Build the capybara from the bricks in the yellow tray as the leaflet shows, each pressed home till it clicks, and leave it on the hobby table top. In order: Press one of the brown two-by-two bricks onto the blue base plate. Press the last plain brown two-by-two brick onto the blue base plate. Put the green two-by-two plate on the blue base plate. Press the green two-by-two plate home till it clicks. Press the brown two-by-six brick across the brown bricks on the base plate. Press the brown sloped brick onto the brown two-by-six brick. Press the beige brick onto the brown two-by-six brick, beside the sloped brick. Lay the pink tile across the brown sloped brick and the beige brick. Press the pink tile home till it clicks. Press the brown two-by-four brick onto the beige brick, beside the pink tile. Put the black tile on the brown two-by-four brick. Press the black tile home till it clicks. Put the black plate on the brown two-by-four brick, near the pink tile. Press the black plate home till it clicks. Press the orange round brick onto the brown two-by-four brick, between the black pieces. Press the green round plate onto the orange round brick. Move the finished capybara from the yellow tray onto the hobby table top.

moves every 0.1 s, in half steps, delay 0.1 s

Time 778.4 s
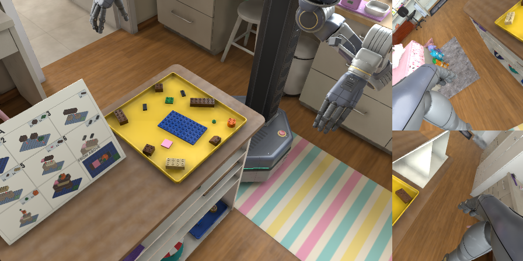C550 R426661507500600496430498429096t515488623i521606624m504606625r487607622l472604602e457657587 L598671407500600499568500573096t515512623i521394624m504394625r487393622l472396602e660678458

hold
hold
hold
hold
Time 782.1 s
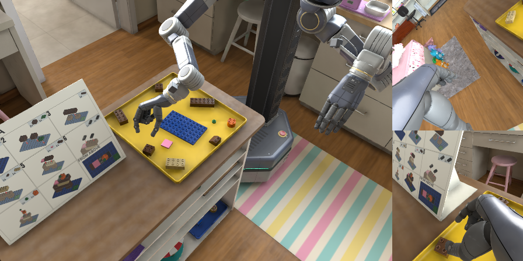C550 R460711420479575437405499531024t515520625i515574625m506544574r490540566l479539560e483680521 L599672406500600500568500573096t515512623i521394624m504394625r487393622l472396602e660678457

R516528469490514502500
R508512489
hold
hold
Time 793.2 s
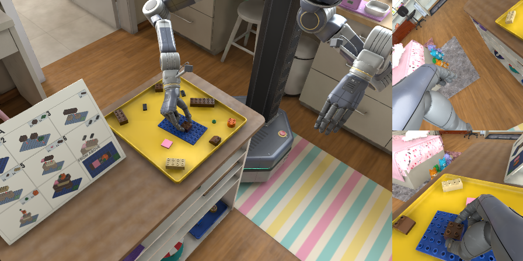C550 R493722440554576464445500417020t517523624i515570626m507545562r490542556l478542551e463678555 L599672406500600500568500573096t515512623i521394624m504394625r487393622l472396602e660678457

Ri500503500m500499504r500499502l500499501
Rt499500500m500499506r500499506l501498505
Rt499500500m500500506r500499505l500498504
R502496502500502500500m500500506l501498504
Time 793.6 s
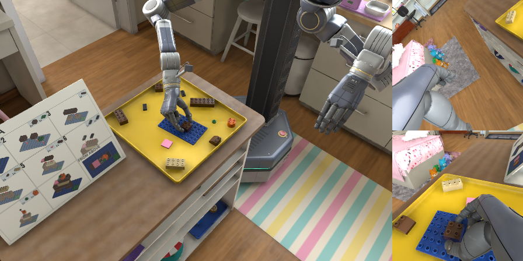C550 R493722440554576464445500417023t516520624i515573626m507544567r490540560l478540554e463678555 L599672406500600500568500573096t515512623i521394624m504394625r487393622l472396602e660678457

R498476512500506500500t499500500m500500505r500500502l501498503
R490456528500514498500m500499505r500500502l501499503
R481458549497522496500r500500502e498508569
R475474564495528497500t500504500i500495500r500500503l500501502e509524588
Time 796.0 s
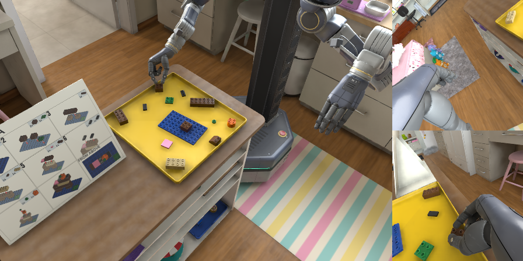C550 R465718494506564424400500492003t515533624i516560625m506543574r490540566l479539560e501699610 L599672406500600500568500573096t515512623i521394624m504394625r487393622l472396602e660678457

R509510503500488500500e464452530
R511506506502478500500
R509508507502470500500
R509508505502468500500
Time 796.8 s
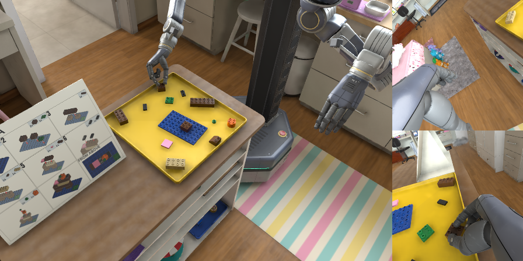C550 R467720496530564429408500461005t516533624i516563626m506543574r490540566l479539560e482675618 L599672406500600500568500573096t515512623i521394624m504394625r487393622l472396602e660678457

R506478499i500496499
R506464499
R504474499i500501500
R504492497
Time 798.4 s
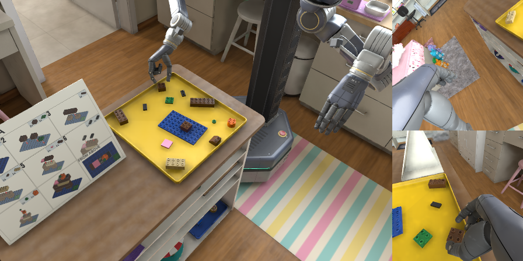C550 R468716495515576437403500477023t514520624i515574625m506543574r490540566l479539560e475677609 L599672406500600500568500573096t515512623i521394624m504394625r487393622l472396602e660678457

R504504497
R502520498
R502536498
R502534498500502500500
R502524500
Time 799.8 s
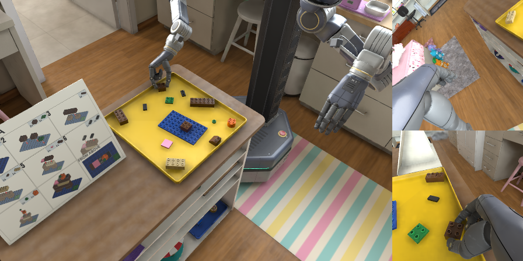C550 R468723495514577437402500478016t515525625i515570626m506543574r490540566l479539560e479682609 L599672406500600500568500573096t515512623i521394624m504394625r487393622l472396602e660678457

Rt502515496i502485496m501500497r500500497l501500497
Rt502520494i503481494
R504498497m500500497r500500497l501501497
R503476493500496500500i502481494m500500497r500500497l501500497
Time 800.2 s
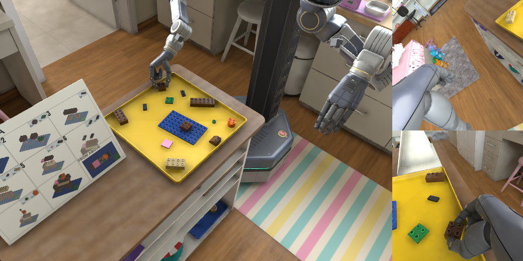C550 R468723495514577437402500478013t515527624i516568625m507543571r490540564l479539557e479682609 L599672406500600500568500573096t515512623i521394624m504394625r487393622l472396602e660678457

R506456485500492500500m500500497e470454501
R510464462500482502500m500500497r500500497l500500498e455450483
R515482439500472502500e448452463
R517492429500468500500m500500497r500500497l500500498e448450453
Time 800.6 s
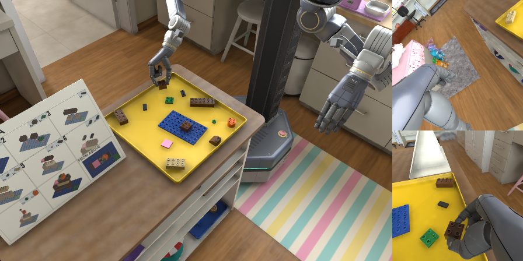C550 R469716489520577439405500468013t515527624i515568625m507543568r491540560l479540554e472676605 L599672407500600499568500573096t515512623i521394624m504394625r487393622l472396602e660678457

R519496426500466500500e452448449
R519500428498466500500m500500497r499501498l500501498e457446446
R517502429498466500500
R517502429500466500500
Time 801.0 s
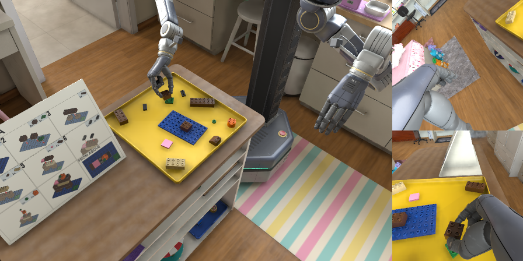C550 R474715471537576447418500442013t515527624i515568625m507543564r490541557l479540552e459664587 L599672406500600500568500573096t515512623i521394624m504394625r487393622l472396602e660678457

R519504428500468500500t500519495m500501499r500501499l500501499
R519508428500468500500
R520512430500468500500
R517514439500472500500t502519494m500501499r500502499
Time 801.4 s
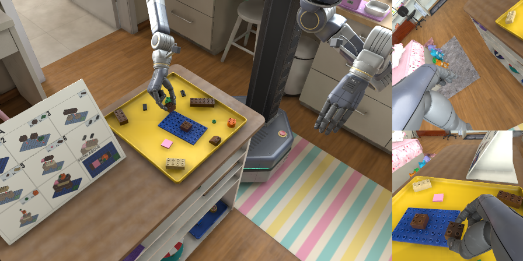C550 R478717455550576459436501423014t514527624i515568625m507544563r490541556l478541551e454647564 L599672406500600500568500573096t515512623i521394624m504394625r487393622l472396602e660678457

R513514450498478500500
R506506471498488502500
hold
R505502503500500500500
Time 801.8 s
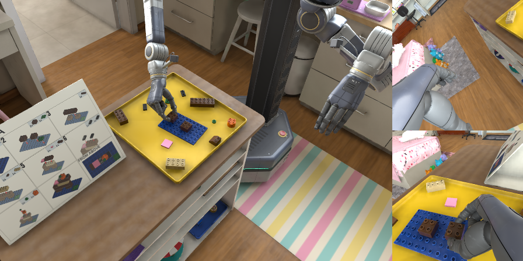C550 R480718448553577464444500417014t514527624i515568625m506545562r490543556l478542551e457633548 L599672406500600500568500573096t515512623i521394624m504394625r487393622l472396602e660678457

hold
hold
hold
R504502499
R504506499
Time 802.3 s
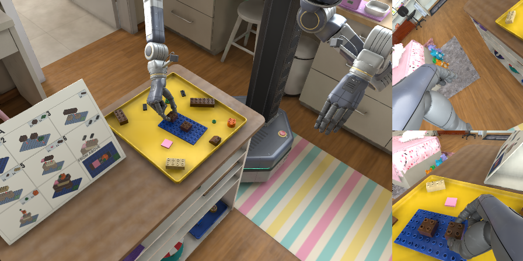C550 R480718449554576464444500417014t514527624i515568625m506545562r490543556l478541551e457634548 L599672406500600500568500573096t515512623i521394624m504394625r487393622l472396602e660678458

R506512499500502498500
R508514501
R506510501
R504508501
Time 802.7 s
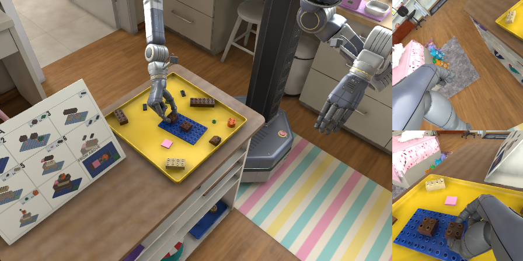C550 R480720449554576464444500417014t514527624i515568625m506545562r490543556l478541551e457636549 L599672406500600500568500573096t515512623i521394624m504394625r487393622l472396602e660678457

R504512499
R504516499
R504522501
R504524501
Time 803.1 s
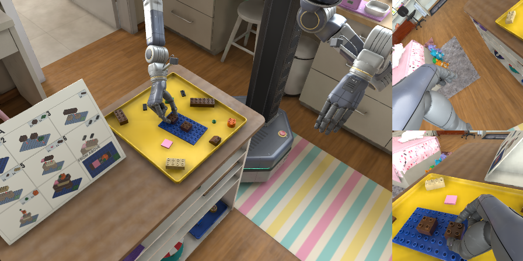C550 R480721448554575463444500417014t515527624i515568625m506545562r490543556l478541551e456639549 L599672407500600499568500573096t515512623i521394624m504394625r487393622l472396602e660678458

hold
hold
R506516501
Li499500500m500507500r500502500
Li497500500m500533494r500520501l501508504
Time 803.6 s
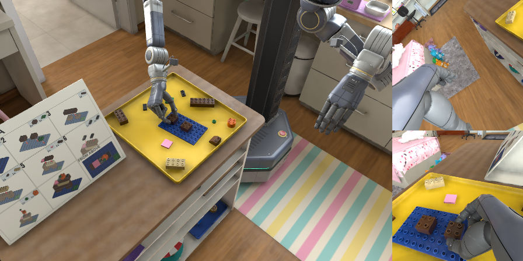C550 R480722448554575463444500417014t516526624i515567625m506545562r490543556l478541551e456640549 L599672407500600499568500573096t515512623i521394624m504394625r487393622l472396602e660678457

Li495500500m501555473r501551487l503537506
Li495500500m502550457r502562457l507561486
Rt499519494i503482495 Lm502527461r502542447l506553460
Lr502515463l505526456
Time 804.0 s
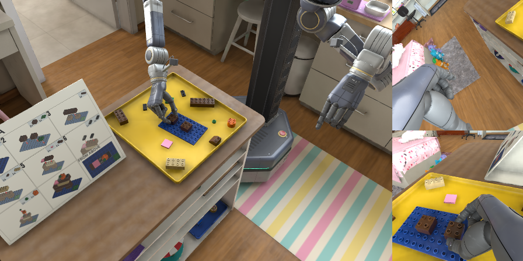C550 R480722448554575463444500417014t516527624i515567625m506545562r490543556l478541551e456640549 L599672407500600500568500573073t515512623i516395624m505453591r489455594l476449600e660678457

Lm500502493r501501487l501504474
Lm500501494r500500498
Lr500500498
Lm500500497r500500498l500500498
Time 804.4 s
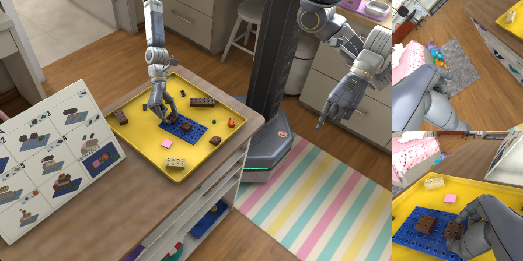C550 R480722448554575463444500417014t516526624i516567625m506545562r490543556l478541551e456640549 L599672407500600499568500573072t515512623i515395624m506456576r490460570l479461564e660678457

Lr500500498
Lr500500498l500500498
Ll500500498
Lr500499499
hold
Ll500500499
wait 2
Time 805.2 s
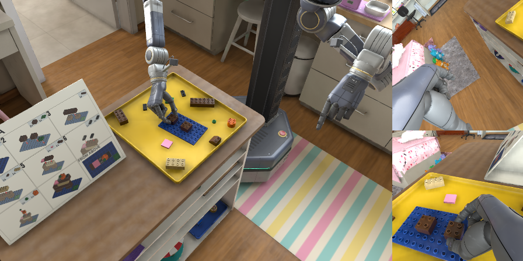C550 R480722448554575463444500417014t516526624i516567625m506545562r490543556l478541551e456640549 L599672407500600499568500573072t515512623i515395624m506456574r490460566l478461560e660678457

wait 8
Rt498519495
hold
hold
hold
hold
hold
hold
hold
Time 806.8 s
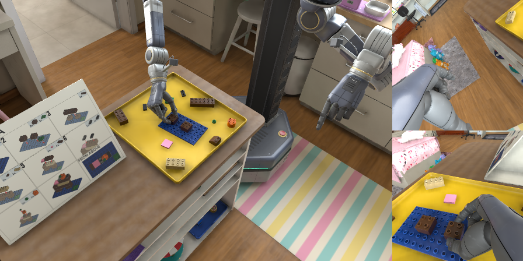C550 R480722448554575463444500417014t516526624i516567625m506545562r490543556l478541551e456640549 L599672407500600499568500573072t515512623i515395624m506456574r490460566l478461560e660678457

hold
hold
hold
hold
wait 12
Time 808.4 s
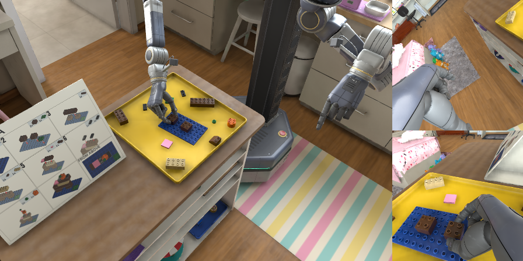C550 R480722448554575463444500417014t516526624i516567625m506545562r490543556l478541551e456640549 L599672407500600499568500573072t515512623i515395624m506456574r490460566l478461560e660678457

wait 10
Rt497520494
hold
hold
hold
hold
hold
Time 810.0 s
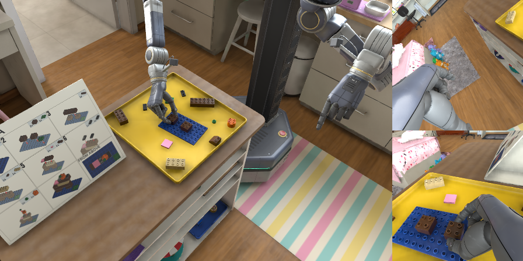C550 R480722448554575463444500417014t516526624i516567625m506545562r490543556l478541551e456640549 L599672407500600499568500573072t515512623i515395624m506456574r490460566l478461560e660678457

hold
hold
hold
hold
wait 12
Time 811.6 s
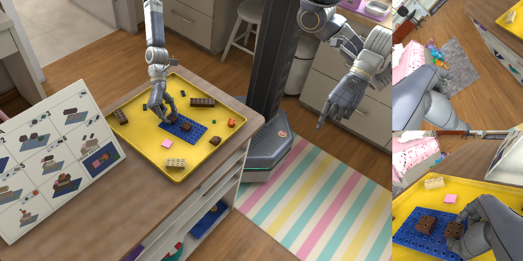C550 R480722448554575463444500417014t516526624i516567625m506545562r490543556l478541551e456640549 L599672407500600499568500573072t515512623i515395624m506456574r490460566l478461560e660678457

hold
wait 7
R506514501 L498504502t500499500i500502501
R506508501 L470512517500506500500t500491502i500515502
R506500501t498515496i502487496 L438520534500514500500t500488501i500517499
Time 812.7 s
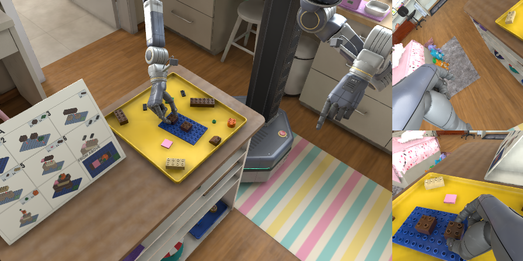C550 R480722448554575463444500417014t515526624i516567625m506545562r490543556l478541551e456639549 L598672407500600499569500573070t515511623i515396624m506456574r490460566l478461560e659679457

Rt500505499i501495499 L420528547500518500500t500486499i500513496
Rt501499500i500501500 L422530548500518500500t500489495i500510486e473500468
Rt502497500i500501500 L452520530500512502500t500489489i501511484
Rt501497500i500502500 L485508510t500488484i501510488
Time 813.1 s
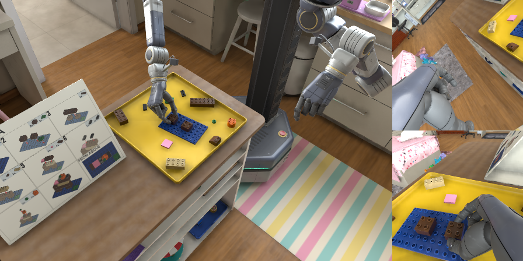C550 R480722448554576464444501417016t515526624i516569625m506545562r490543556l478541551e456639549 L583677416501600499577500564045t515496623i515415620m506456574r490460566l478461560e655681453

Re499492506 Lt501489487i501503495
Re499492506 Lt500495492i500502499
Rt500498500m500499503r500499502l500499501e499492506 Lt500497498
Ri499502500m500499506r500497503l501497503e501490504 Lt500498499i501505499m500500499r500500499
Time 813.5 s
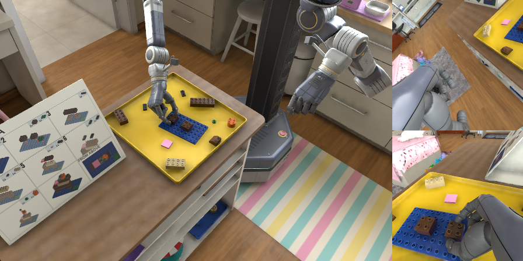C550 R480722448554576464444500417020t516523624i516571625m506545562r490543556l478541551e456639549 L580677417500600499578501563028t516483607i516424608m506456574r490460566l478461560e655681453

Rr500498506l501498505e501490504 Lt500499500i500501500m501500500r500500499
Rt499498500m500500506r500499504e499490506 Li500499500r499500500
Ri500501500m500500506e499490506 Lm500500501r500500501
Rt500499501r500500502l500500502e499492506 L504504499
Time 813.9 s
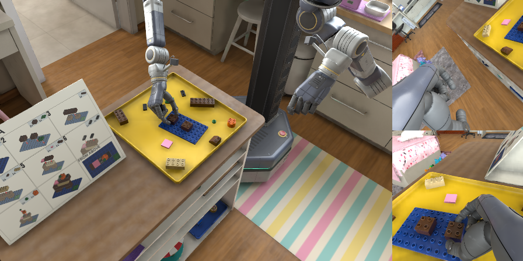C550 R480722448554576464444500417022t515521624i515572625m506544569r490541561l479539556e456639549 L580677417500600500578501563025t516481606i516426607m507456574r490460566l478461560e655681453

R502500502m500500503e501490504 L502504500
R494482513500504500500r500500502l500500502e497476521 L476512514500506500500
R480460531500506498500r500500502l500500502e496456543 L439528536500514500500
R461450552497510494500r500500502e492462582 L417536551500518500500
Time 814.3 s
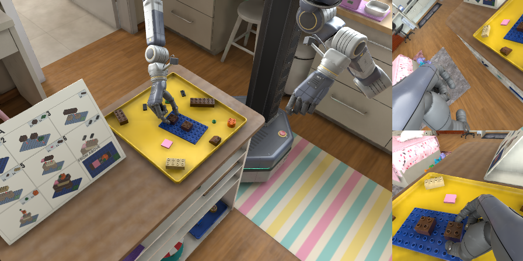C550 R479719450554576462442500418023t515520625i515573625m507544574r490541564l479539558e456635553 L576679419500600500580500560026t516481607i516425607m506456575r490460566l478461560e652682451

R452454570495512493500r500500502e493476602 L413538554500518500500
R436448587493516491500e497482630 L415538551500518500500
R436452585493516493500e507486624 L415538551500520500500
R443460577495516493500e515492611 L415538551500520502500
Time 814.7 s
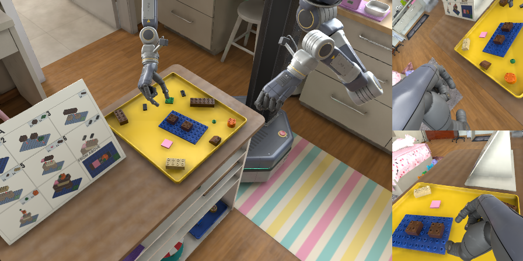C550 R467708465553571454435500424023t515520625i515573625m507544574r490541566l478539559e455630575 L556687431501600500588500548026t516481607i516425607m506456575r490460567l478461560e641684444

R443460575495516493500e522490604 L414540549500518502500
R443460575493514493500 L414540549500518502500
R441460578491514493500 L414540549500520500500
R441462578491514495500 L414540549500520500500
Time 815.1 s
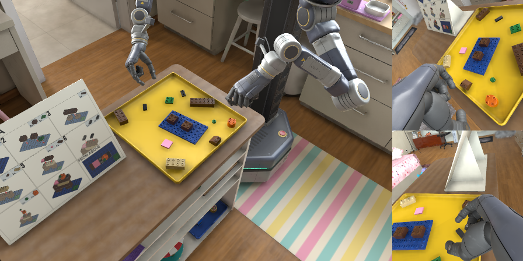C550 R455700480551567446427500432023t515520625i515573625m507544574r490541566l478539559e459627590 L538694441500600500593500537026t516481607i516425607m506456575r490460567l478461560e631685439

R443464577493514495500 L415540551500518502500e405494472
R443466577493516493500 L417540551500518502500e404492478
R443468575493516495500 L416540549500518502500e401494487
R451476566493512497500 L414540549500518502500e400494495
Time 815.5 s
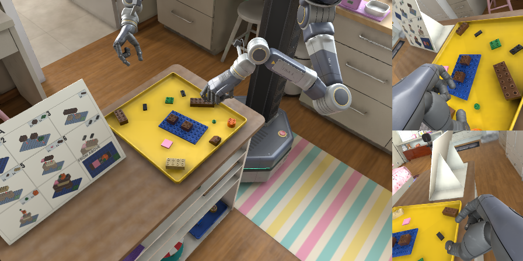C550 R441692497547561436419500441023t515520625i515573625m507544574r490541566l478539559e467625606 L519702452501600500597499522026t516481607i516425607m506456575r490460567l478461560e613686434

R462486554493510497500 L414540549498520502500e399492501
R477494534495506497500 L414540549500520502500e400492507
R494498511 L416540547500518502500e401490513
L418540547500518502500e404488519
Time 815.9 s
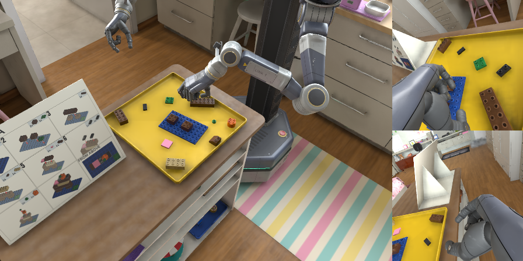C550 R431688509543557430415500447023t515520625i515573625m507544574r490541566l478539559e473625614 L499711463501600500600499508026t516481607i516425607m506456575r490460567l478461560e595685434

L420542547500518502500e407488524
L429538539500516502500
L444532531500512502500
L466520517500506502500
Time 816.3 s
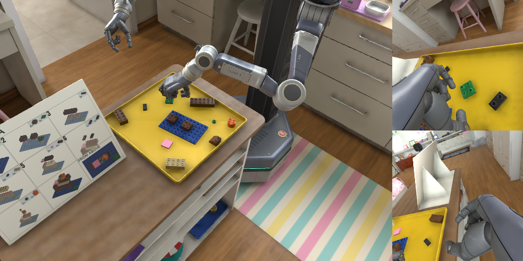C550 R431688509544557430415500447023t515520625i515573625m507544574r490541566l478539559e473625614 L481720473501600500600499494026t516481607i516425607m506456575r490460567l478461560e579684438

L488508504
hold
hold
hold
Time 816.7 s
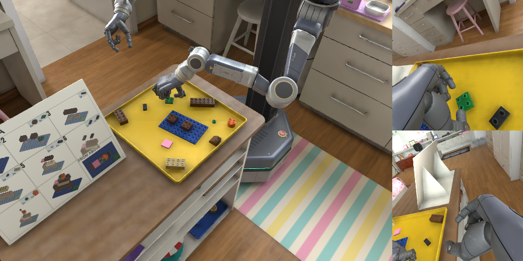C550 R431688509544557430415500447023t515520625i515573625m507544574r490541566l478539559e473625614 L476723476500600500600500491026t516481607i516425607m506456575r490460567l478461560e575684440

L504502499
hold
L508504499
hold
hold
